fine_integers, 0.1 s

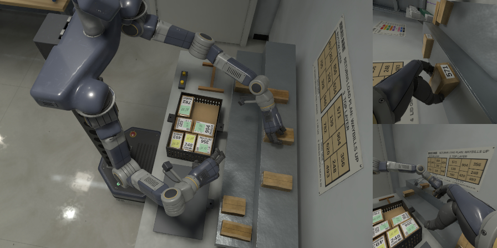R 456 -241 312, 1 70 -71, 80 42 42, 75, tips 15 2 124, 24 92 125, 7 92 125, -10 41 66, -22 39 60. L 741 -35 203, 65 1 -76, -2 100 0, 59, tips 15 -9 125, 24 -84 126, 6 -84 125, -10 -41 61, -21 -40 55. Base. Camera 448 -649 1312, -8 47 -88, 98 18 0
45629,-24080,31183,-11821,-23485,-9703,7542,1480,175,12442,2383,9192,12522,687,9243,12519,-1003,4062,6638,-2159,3888,5979,74066,-3501,20254,-207,24395,76,5941,1507,-939,12455,2362,-8384,12575,633,-8375,12530,-958,-4059,6054,-2062,-4040,5451,0,0,0

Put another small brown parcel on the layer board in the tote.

45640,-24057,31186,-11820,-23489,-9706,7848,1472,-218,12443,2384,9582,12523,636,9634,12519,-1007,4069,6643,-2170,3886,5946,74054,-3474,20436,-203,24400,82,4447,1610,-2485,12349,2322,-7648,12558,623,-7520,12419,-963,-4057,5856,-2066,-4008,5318,-3,13,3
